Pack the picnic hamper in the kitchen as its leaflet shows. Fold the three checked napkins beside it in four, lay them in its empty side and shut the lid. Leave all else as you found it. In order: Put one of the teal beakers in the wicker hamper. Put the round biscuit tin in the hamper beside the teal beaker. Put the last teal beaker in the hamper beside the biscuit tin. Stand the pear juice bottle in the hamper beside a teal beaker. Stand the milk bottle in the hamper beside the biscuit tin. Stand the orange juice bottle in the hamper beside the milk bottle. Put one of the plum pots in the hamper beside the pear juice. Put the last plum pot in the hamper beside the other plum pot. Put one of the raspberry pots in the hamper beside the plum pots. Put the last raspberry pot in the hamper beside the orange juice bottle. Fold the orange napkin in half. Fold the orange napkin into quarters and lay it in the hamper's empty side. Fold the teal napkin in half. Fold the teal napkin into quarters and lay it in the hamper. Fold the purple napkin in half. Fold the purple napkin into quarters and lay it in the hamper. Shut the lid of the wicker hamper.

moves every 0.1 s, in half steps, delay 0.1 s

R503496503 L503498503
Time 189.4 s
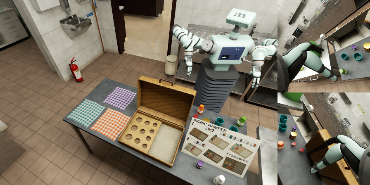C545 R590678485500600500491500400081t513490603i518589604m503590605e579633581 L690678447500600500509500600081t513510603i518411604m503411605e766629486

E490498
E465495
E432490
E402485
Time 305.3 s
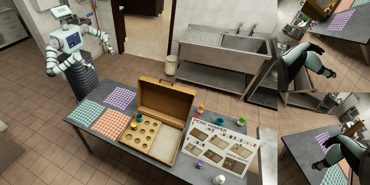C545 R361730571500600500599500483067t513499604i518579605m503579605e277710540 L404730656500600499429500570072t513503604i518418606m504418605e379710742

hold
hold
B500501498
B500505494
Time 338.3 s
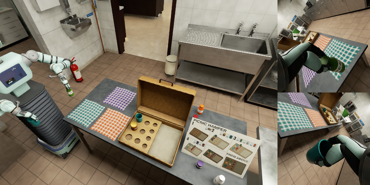C545 R286730414500600500599500487049t513511604i518573605m504573605e203710381 L325726500500600501426500567025t511482604i516444605m503444605e299710584

B500499501
B500496505
B500492511
B500487518
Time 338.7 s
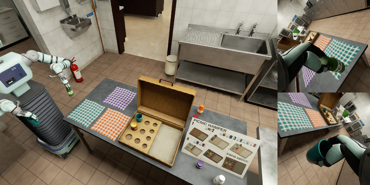C545 R286730415500600500599501488049t513511604i518573605m504573605e203710380 L325726501500600500426500567025t511482604i516444605m503444605e298710584

B500482524
B500478531
B500473537
B500468543
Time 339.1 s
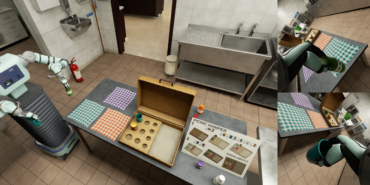C545 R290730413500600500600500495049t513511604i518573605m504573605e209710373 L322726502500600500421500561025t511482604i516444605m503444605e289710583

B500464549
B501461554
B501458558
B501454563
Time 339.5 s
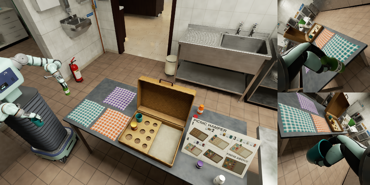C545 R296730412500600500600500510049t513511604i518573605m504573605e223710360 L315726504500600500413500549025t511482604i516444605m503444605e270710579

B501451567
B502448571
B502446574
B502444577
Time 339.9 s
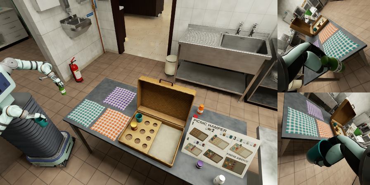C545 R305730411500600500595500530049t513511604i518573605m504573605e244710345 L304726506500600500404500530025t510482604i516444605m503444605e245710570

B502442579
B503441581
B503440582
Lt505466487i501521492 B503440582
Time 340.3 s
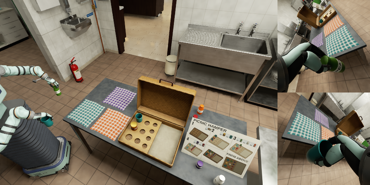C545 R314730412500600500587500550049t513511604i518573605m504573605e273710334 L293726504500600500400500509025t510482604i516444605m503444605e219710552

B503440582
B502441581
B502441580
B503442579
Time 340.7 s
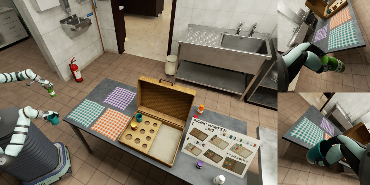C545 R326730416499600500569500572049t513511604i518573605m504573605e304710330 L280726499500600500402500480025t511482604i517444605m503444605e197710527

B503444577
B502446575
B502448572
B502450568
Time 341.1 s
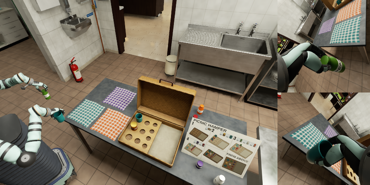C545 R335730423499600500550500587049t513511604i518573605m504573605e335710333 L271726492499600500410500457025t511482604i517444605m503444605e183710499

B501453564
B501457559
B501461554
B500464549
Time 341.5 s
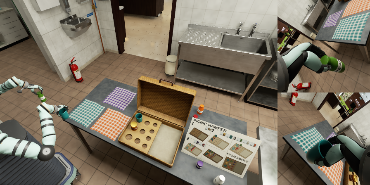C545 R341730429499600500533500594049t513511604i518573605m504573605e358710342 L265726485499600500419500442025t511482604i517444605m503444605e177710474

Lt506466486 B500468544
B500472538
B500477532
B500481526
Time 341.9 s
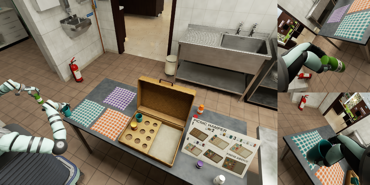C545 R344730435500600500518500598049t513511604i518573605m504573605e373710350 L260726479499600500429500429025t512482604i517444605m503444605e175710456

B500486519
B500491512
B500496506
B501497502
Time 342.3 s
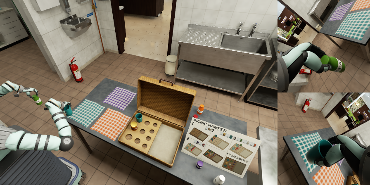C545 R346730437499600500512500599049t513511604i518573605m504573605e380710355 L259726476499600500434499425025t512482604i517444605m503444605e175710448

B501494500
B502488499
B504482500
B505476500
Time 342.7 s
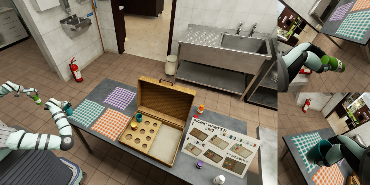C545 R347729438500600499511501599049t513511604i518573605m504573605e383710355 L260726476500600500434500425025t512482604i517444605m503444605e178710447

B506470500
B507465500
B507460500
B508455500
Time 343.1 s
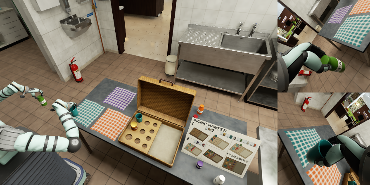C545 R361730434500600500511501599049t513511604i518573605m504573605e396710352 L274726473499600500434500425025t512482604i517444605m503444605e191710445

B510450500
B510447500
B511443500
B512439500
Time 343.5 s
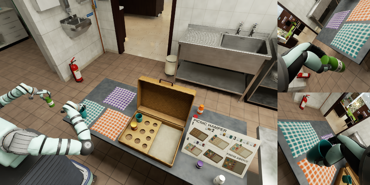C545 R382730429500600500511500599049t513511604i518573605m504573605e417710347 L295726467500600500434500425025t512482604i517444605m503444605e213710440

B512437500
B513434500
B513432500
B513431500
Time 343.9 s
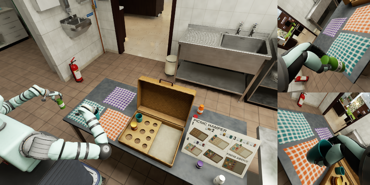C545 R410730423500600500511500599049t513511604i518573605m504573605e445710341 L323726461499600500434500425025t512482604i517444605m503444605e240710433

B513430500
B514429500
B514429500
B513430500
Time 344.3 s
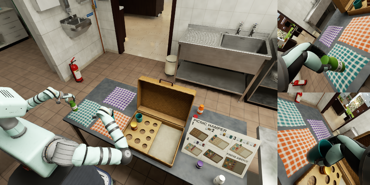C545 R441730416500600500511500599049t513511604i518573605m504573605e476710333 L355726454499600500434500425025t512481604i517443605m503445605e272710426

Lt504467487i500523491 B513432500
B513433500
B513435500
B512437500
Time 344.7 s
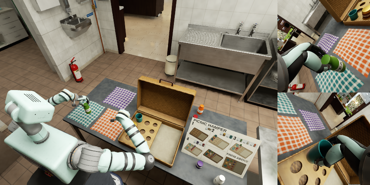C545 R472730409500600500511500599049t513511604i518573605m504573605e507710326 L386726447499600500434499425024t512481604i521444606m504446605e302710419

B511441500
Lt507467487 B511444500
B510448500
B509452500
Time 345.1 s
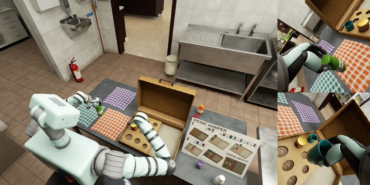C545 R496730403499600500511500599049t513511604i518573605m504573605e534710320 L409726441499600500434499425023t510481604i522444605m504445605e329710413

Lt508467487i494523490m500509497 B509456500
B508461500
B506466500
B505472500
